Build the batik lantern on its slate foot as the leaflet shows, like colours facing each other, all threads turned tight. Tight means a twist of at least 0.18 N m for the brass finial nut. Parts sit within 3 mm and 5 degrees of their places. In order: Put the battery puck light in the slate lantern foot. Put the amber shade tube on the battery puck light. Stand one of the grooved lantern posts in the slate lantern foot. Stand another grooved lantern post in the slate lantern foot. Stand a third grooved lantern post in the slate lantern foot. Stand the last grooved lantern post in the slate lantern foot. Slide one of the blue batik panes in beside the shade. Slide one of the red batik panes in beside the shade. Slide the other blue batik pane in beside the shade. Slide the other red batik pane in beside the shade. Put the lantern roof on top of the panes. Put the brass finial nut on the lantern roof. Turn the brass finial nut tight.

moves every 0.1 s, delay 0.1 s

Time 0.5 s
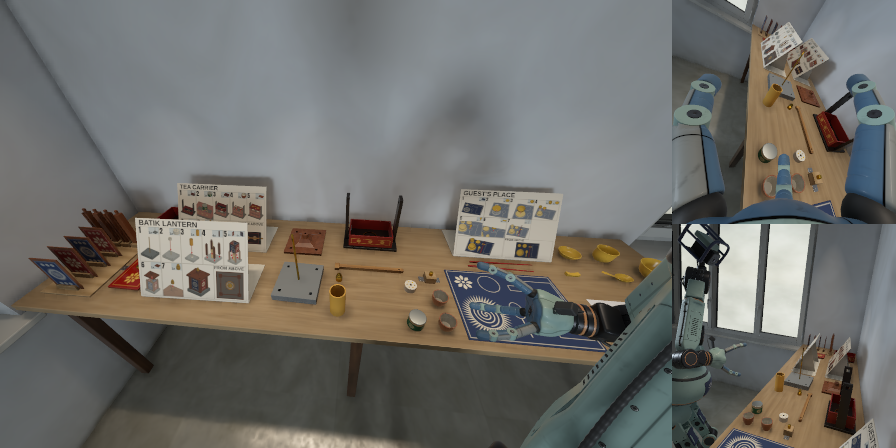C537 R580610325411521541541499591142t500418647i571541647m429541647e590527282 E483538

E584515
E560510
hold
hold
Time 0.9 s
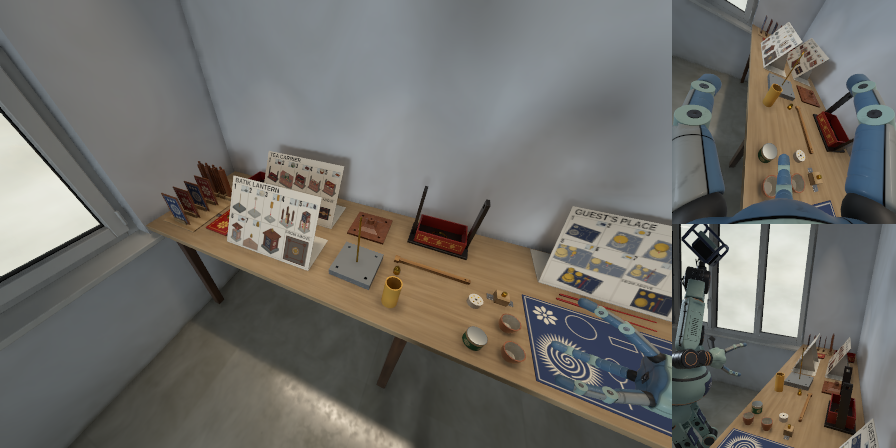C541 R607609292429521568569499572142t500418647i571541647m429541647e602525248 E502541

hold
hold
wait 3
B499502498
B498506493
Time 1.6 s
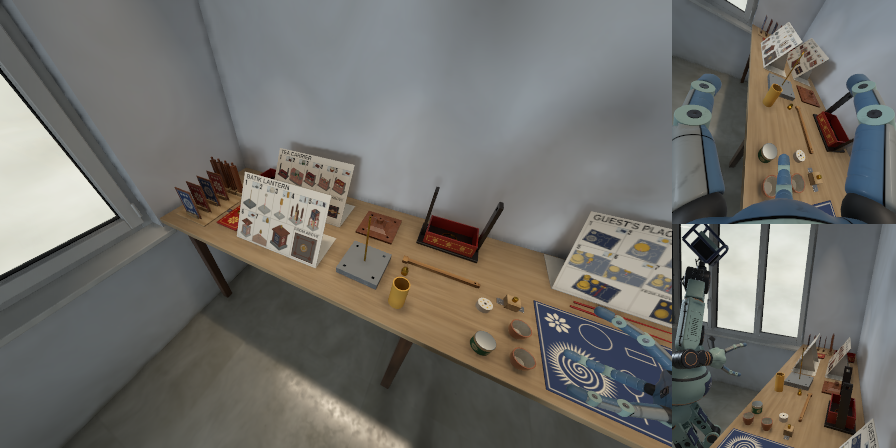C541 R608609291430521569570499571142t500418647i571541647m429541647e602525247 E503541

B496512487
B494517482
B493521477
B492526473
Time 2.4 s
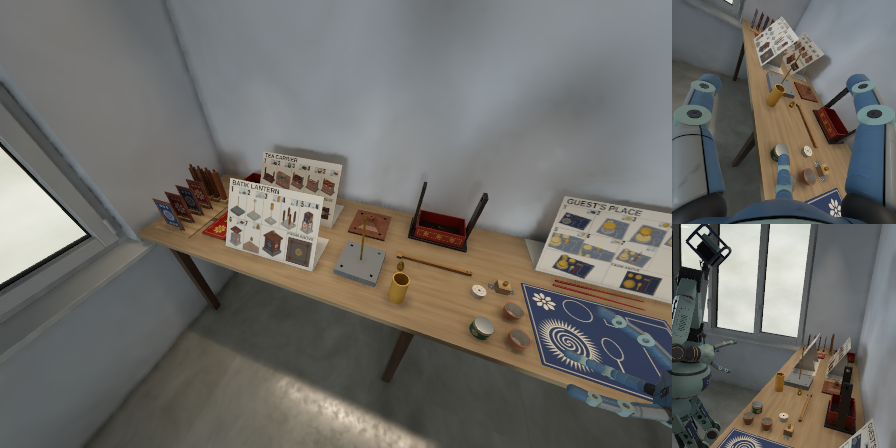C541 R608609291430520569570499571142t500418647i571541647m429541647e601525246 E503541

B489537460
B489537459
B489536461
B489535463
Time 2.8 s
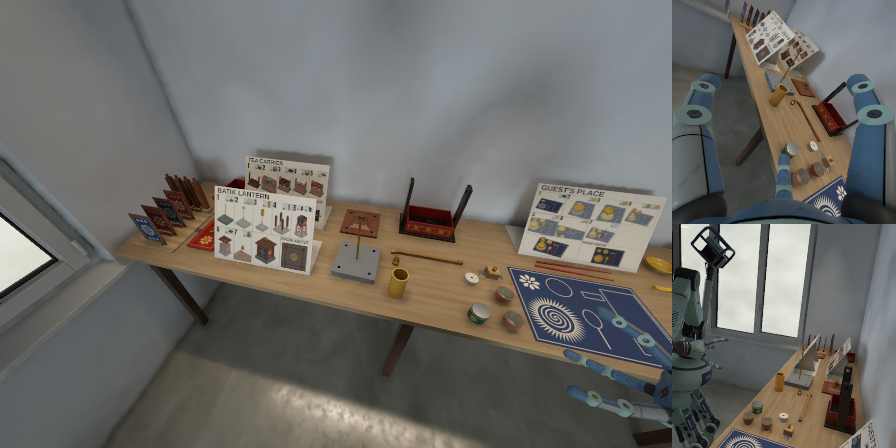C541 R608609291430520569570499571142t500418647i571541647m429541647e601525246 E503541

B489532465
B490530467
B492526472
B493522477
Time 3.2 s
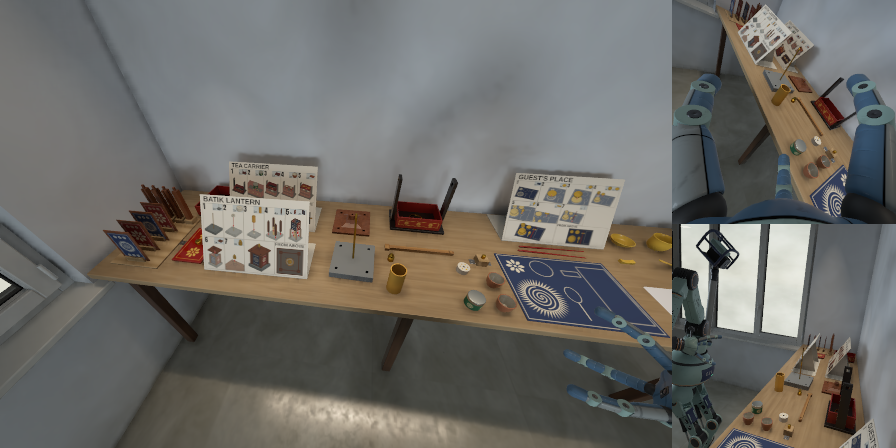C541 R608609291430521569570499571142t500418647i571541647m429541647e602525246 E503541

B494517481
B496512486
B498507492
hold
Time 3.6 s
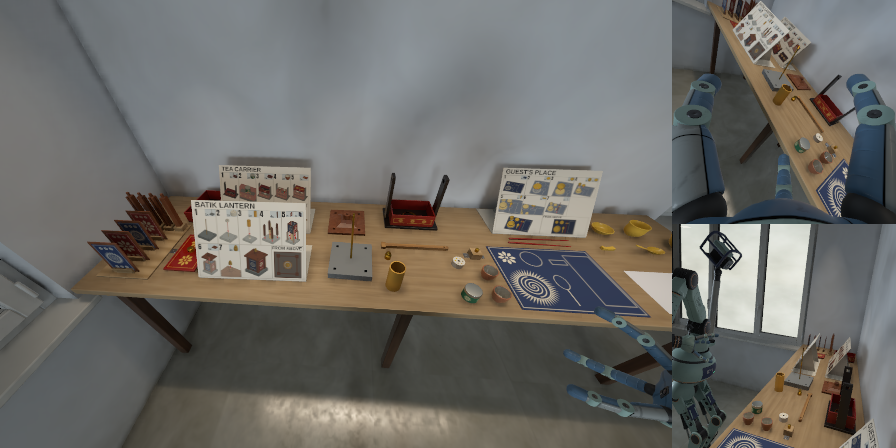C541 R608609291430521569570499571142t500418647i571541647m429541647e603525247 E503541

hold
hold
hold
hold
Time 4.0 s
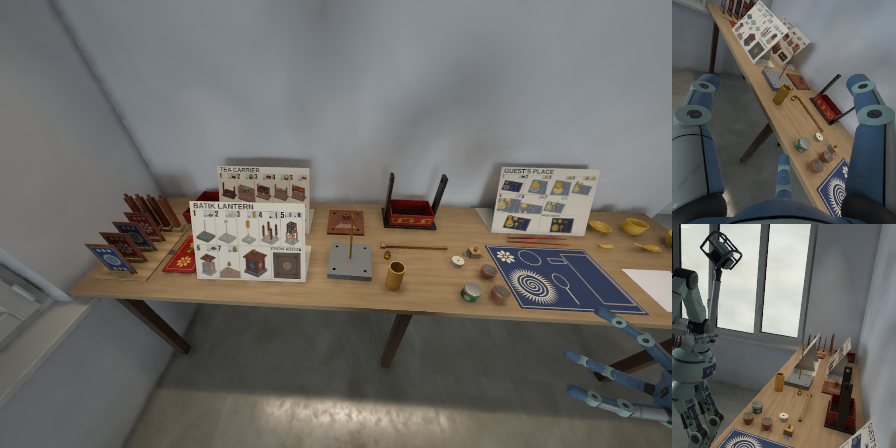C541 R608609291430521569570499571142t500418647i571541647m429541647e602525247 E503541

R500500501496500496500t500509500i492495500m508495500
R500501503491500491500t500512500i490494500m510494500
R499501505487501486500t500511500i491495500m509495500
R498501507484501482500t500508499i491495499m509495499
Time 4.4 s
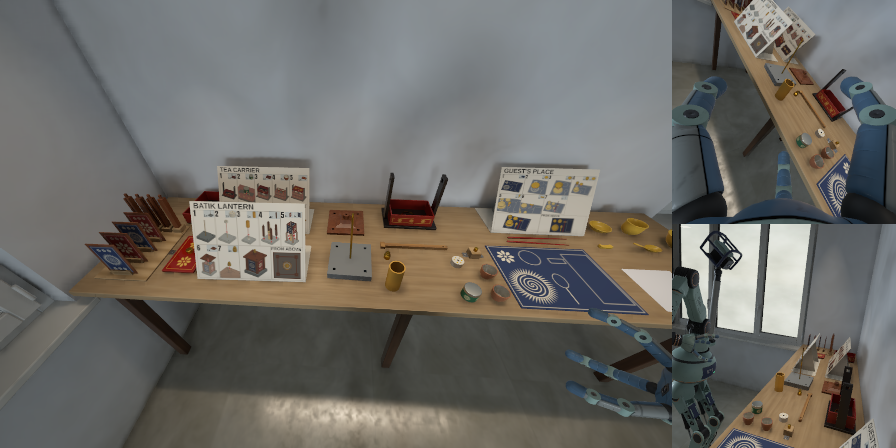C541 R608610291433532566570499571127t500428647i562536647m438536647e595520247 E503541

R498502510479501478500t500506500i491495500m509495500
R498503511476501474500t500505500i491495500m509495500
R498504513476502472500t500506500i490494500m510494500
R498504514477503472500t500507500i490494500m510494500
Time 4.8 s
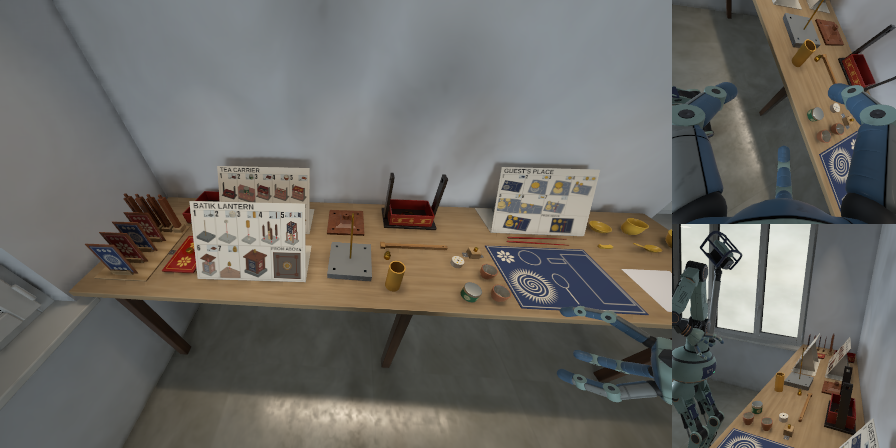C541 R608612295452571551570497571105t500436647i551530647m449530647e571511248 E503541

R498506516477503470500t500508500i490494500m510494500
R497508520479504469500t500508500i491495500m509495500
R498512528484505469500t500508500i496498500m504498500
R498516537491505471500t500508500i496498500m504498500
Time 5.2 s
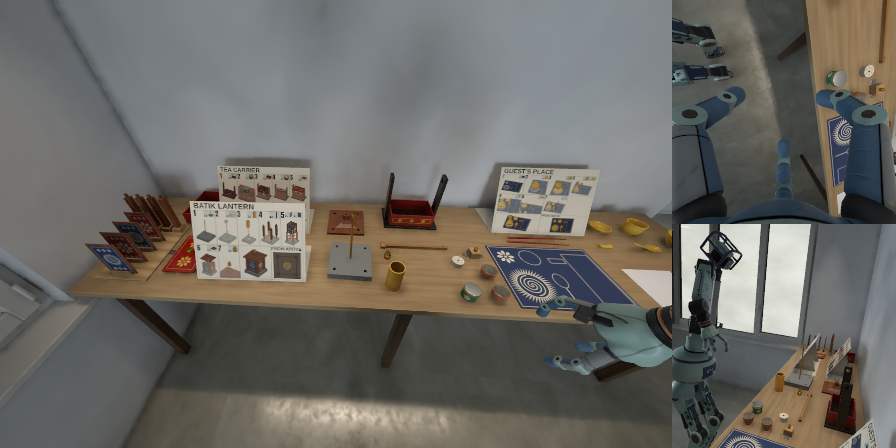C541 R608617302492597525571488569081t500447647i540523647m460523647e554507245 E503541

R499520548500505482500t500509500i498499500m502499500
R499524557505504492500t500505499i490494498m510494498
R501525559506503498500t500504500i499500500m501500500
R501525559505502501500
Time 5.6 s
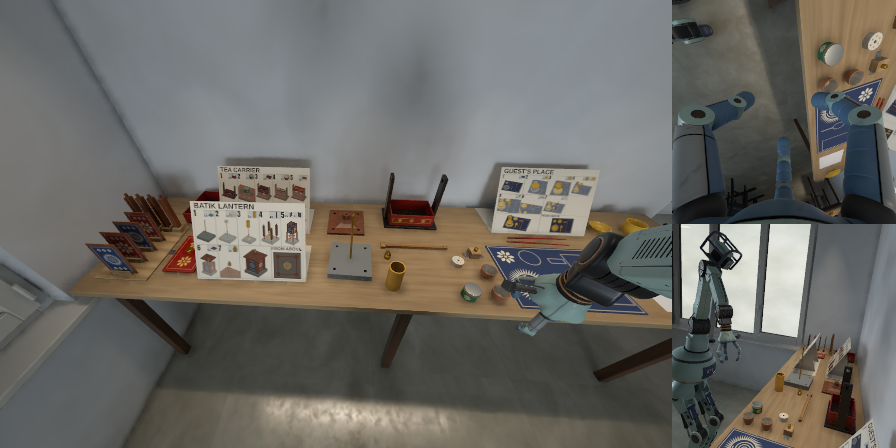C541 R608624321516596523571473565069t500455647i536521646m464521646e558509253 E503541

R502525559504502502500
R502525559504502502500i502501500m498501500
R503526558504502502500
R503527557504502502500
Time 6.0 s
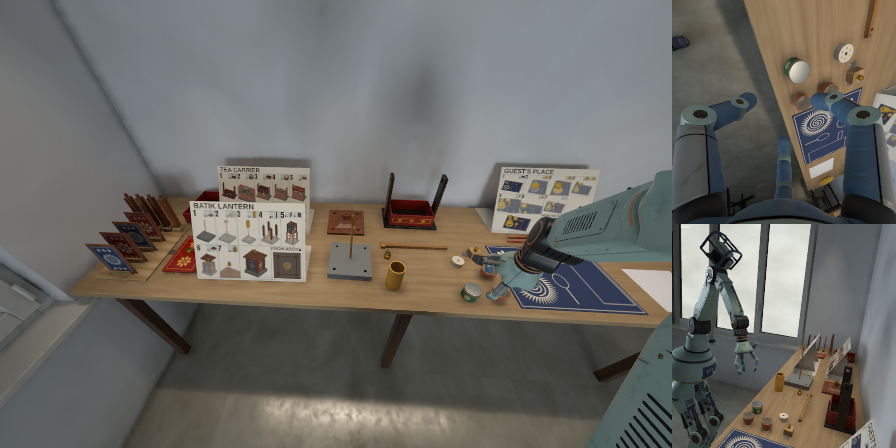C541 R608633347515595528573470562069t500457647i537522647m463522647e566518272 E503541

R504528556504502500500
R504530555502502498500
R504534555500502496500
R505536552497502494500
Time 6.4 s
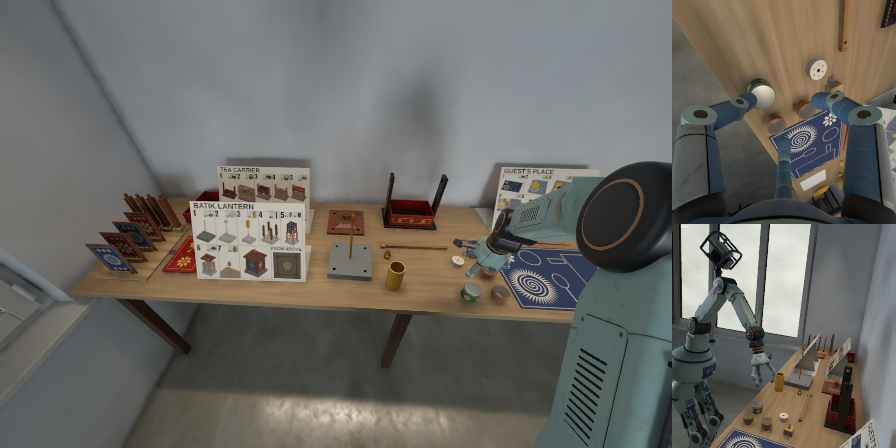C541 R610646375517593531574467558070t500457647i537522647m463522647e572537295 E503541

R506537545496502493500
R506536535496503493500
R506533523497502494500
R506528513498501496500
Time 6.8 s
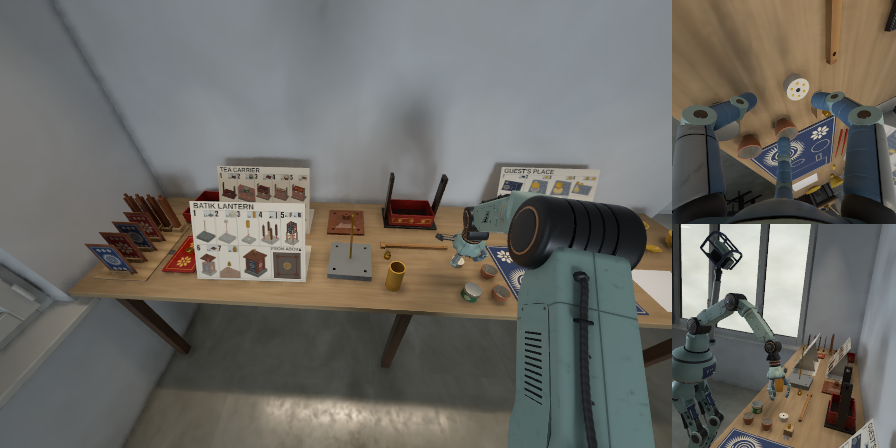C541 R611660393526593525573464558070t500457647i537522647m463522647e572557309 E503541

R505522506499501498500
R504515502
hold
hold
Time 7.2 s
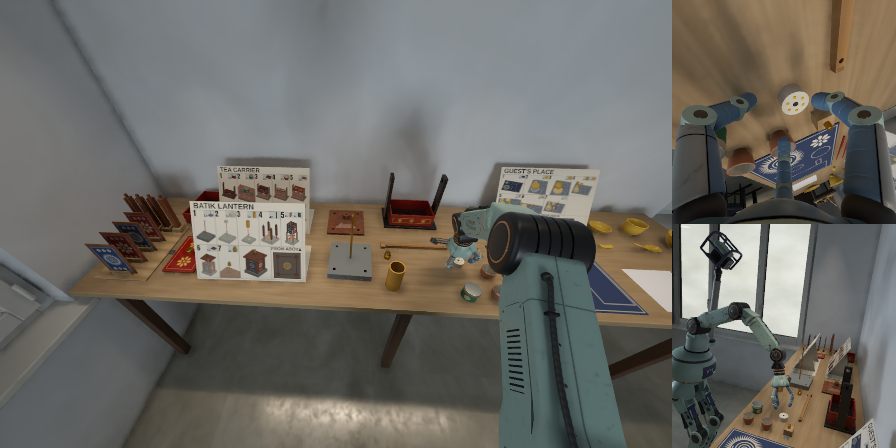C541 R613668396529593524572463558070t500457647i537522647m463522647e573563312 E503541

R501501499
hold
R500501500
hold
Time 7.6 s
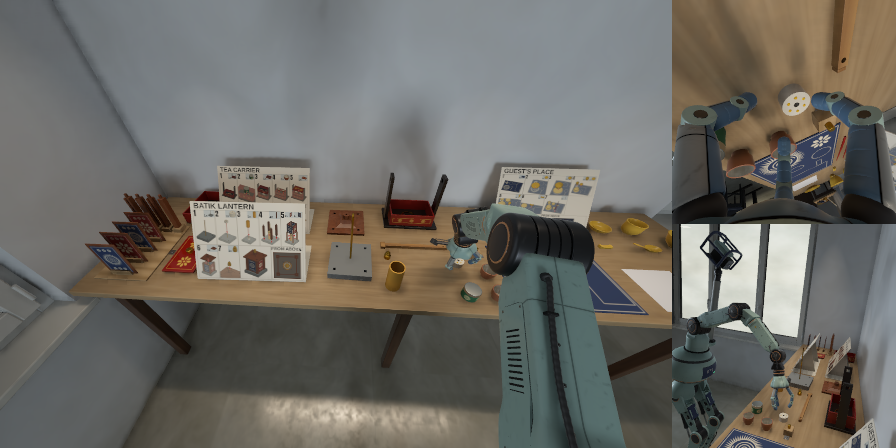C541 R613668396529593524572462558070t500457647i537522647m463522647e573563312 E503541

Rt500515501
hold
Rt500516500
Rt500511499
hold
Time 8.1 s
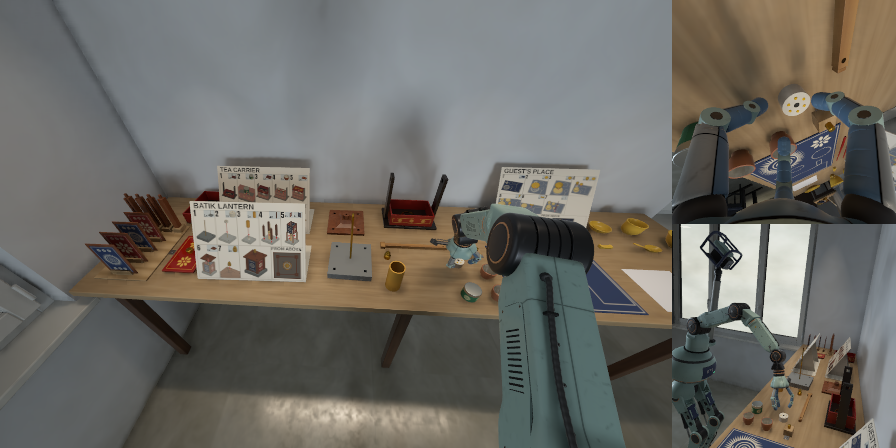C541 R613668396529593524572462558060t500472648i537522647m463522647e573563312 E503541

hold
hold
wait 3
R502505504499500500500
R503511507
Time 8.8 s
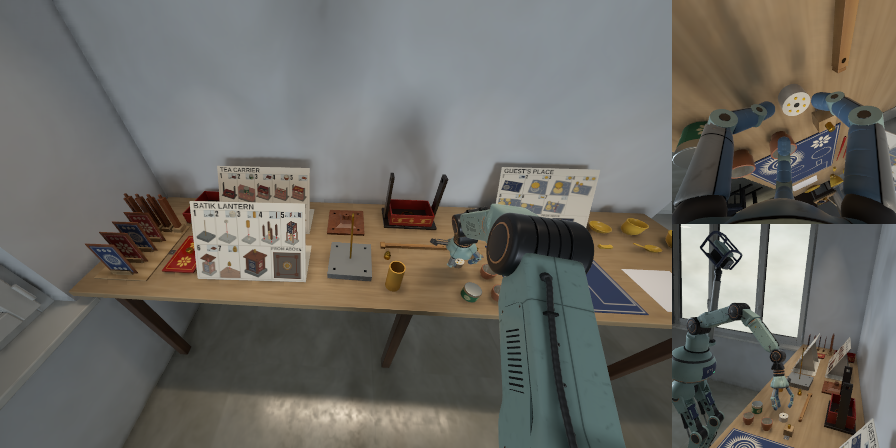C541 R613669396529593524572462558055t500479647i537522647m463522647e573565313 E503541

R505517508
R506520507
R505516504
R503510502
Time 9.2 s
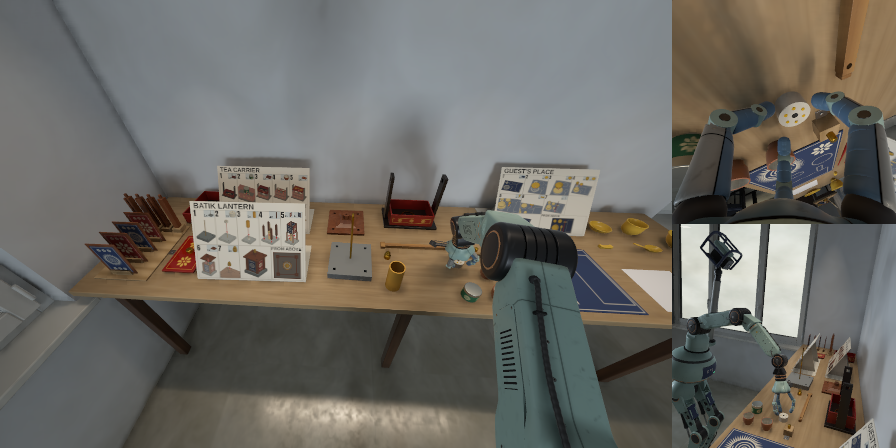C541 R615676399529593523573463558055t500479647i537522647m463522647e575573315 E503541

R502504501
R501501501
R500500500500499500500
hold
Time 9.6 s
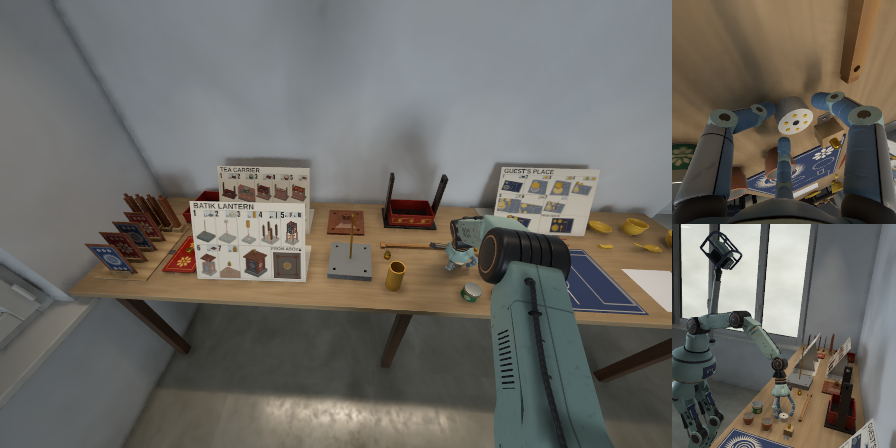C541 R616678400529593523572463558055t500479647i537522647m463522647e575574315 E503541

hold
Rt500507500i492495500m508495500
Ri495497502m505497502
Ri495497502m505497502
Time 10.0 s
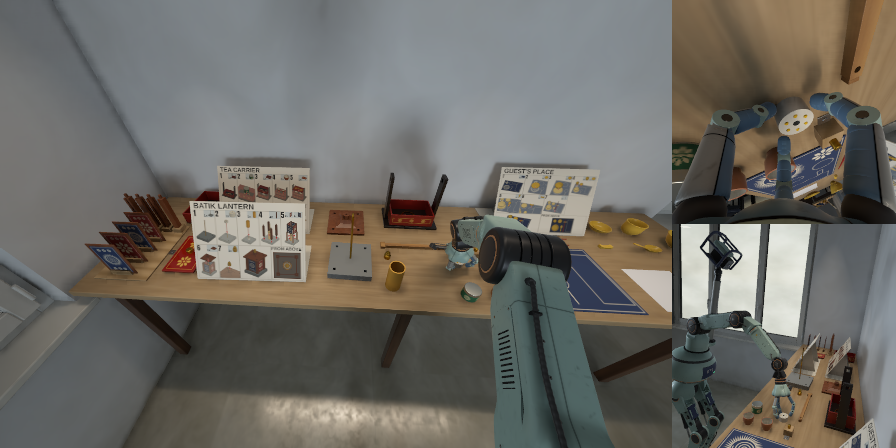C541 R616678400529593523572463559044t500485647i533519647m467519647e575574315 E503541

Ri495497502m505497502
Ri495497502m505497502
Ri495497502m505497502
Ri495497501m505497501
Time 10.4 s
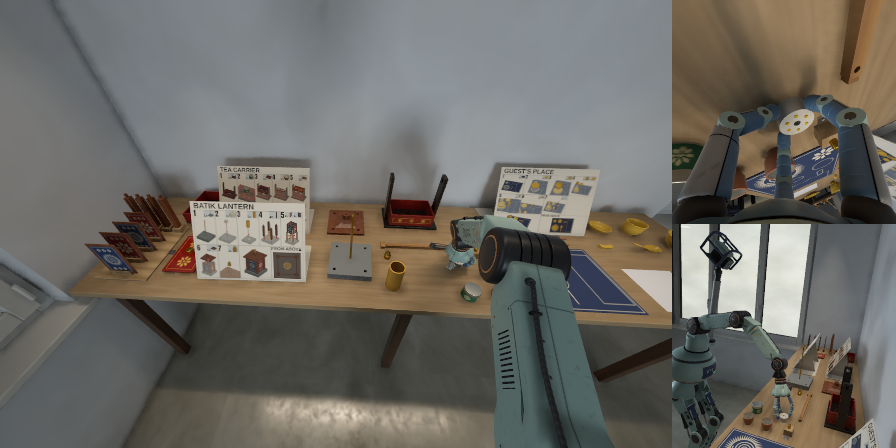C541 R616678400529593523572463559038t500486647i530517650m470517650e575574315 E503541

Ri495497501m505497501
Ri494498501m506498501
Ri493498501m507498501
Ri492499500m508498500
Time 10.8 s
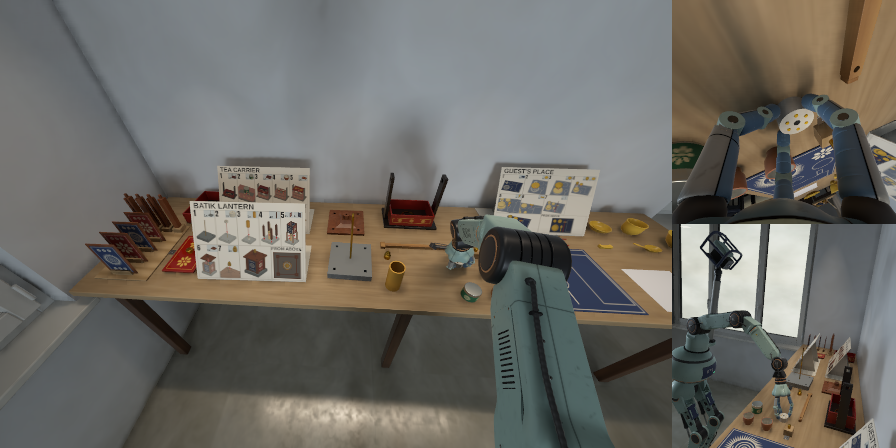C541 R616677400529593523572463559037t500486647i529515652m471516652e575574315 E503541

hold
R500501501
R500498501
R500494500
R500487500
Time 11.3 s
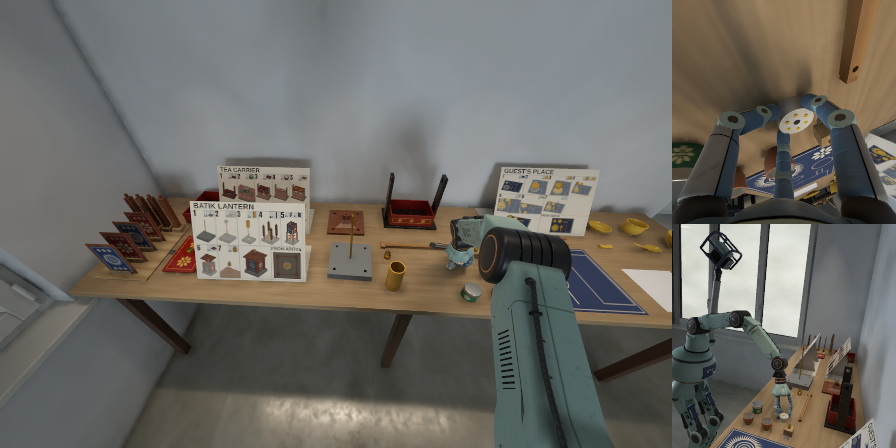C541 R616677400529593523572463559036t500487647i528515653m471516653e575573315 E503541

R500482500
R500484500
R500487500
R500493500
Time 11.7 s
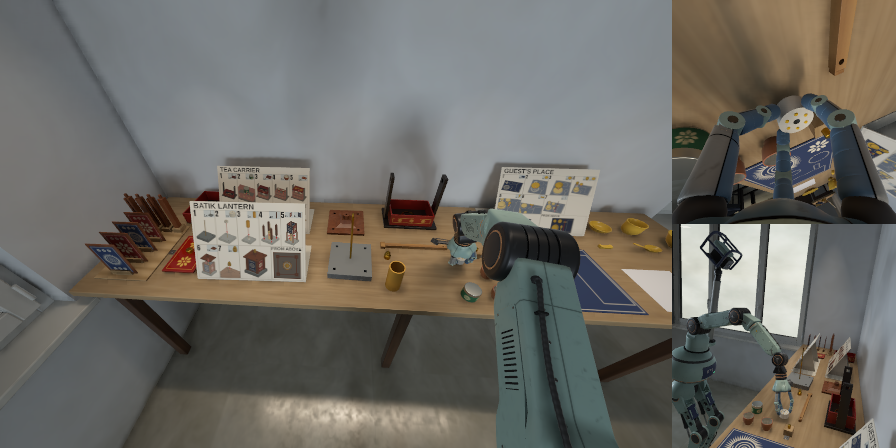C541 R616671400529593523572463559036t500486647i529515653m471515653e575569314 E503541

hold
hold
R498493500
R495484500501499501500
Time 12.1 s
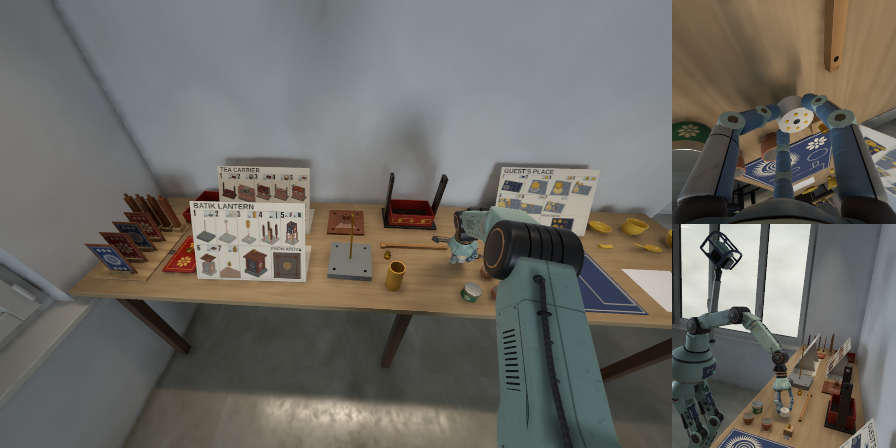C541 R616669400529593523572463559036t500486647i529515653m471515653e574568313 E503541

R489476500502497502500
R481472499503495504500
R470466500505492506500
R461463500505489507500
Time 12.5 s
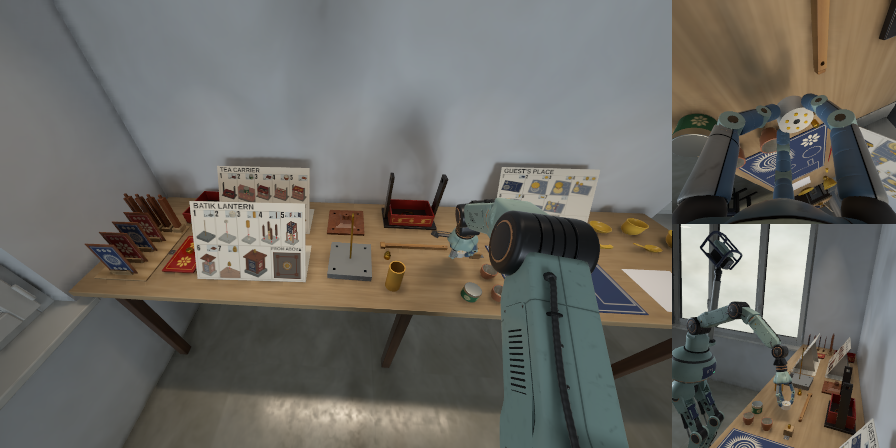C541 R611660400525593527571463561036t500486647i529515653m471515653e573560311 E503541

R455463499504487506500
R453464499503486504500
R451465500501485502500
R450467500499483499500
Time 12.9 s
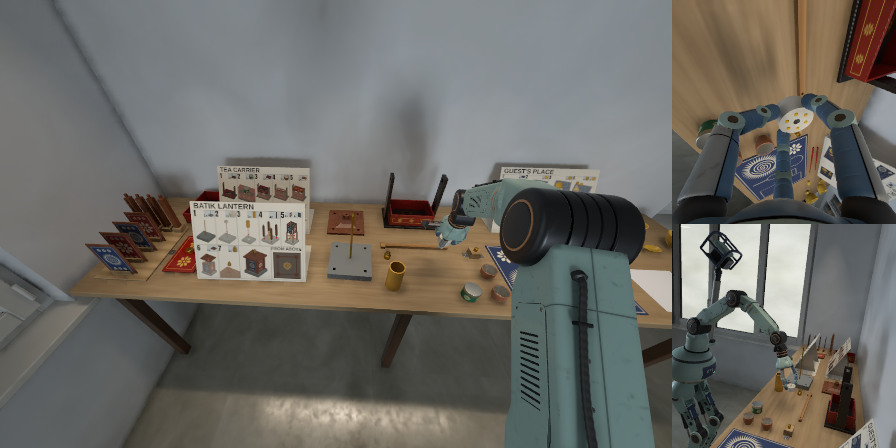C541 R592644400512592537561464570036t500486647i529515653m471515653e566545303 E503541

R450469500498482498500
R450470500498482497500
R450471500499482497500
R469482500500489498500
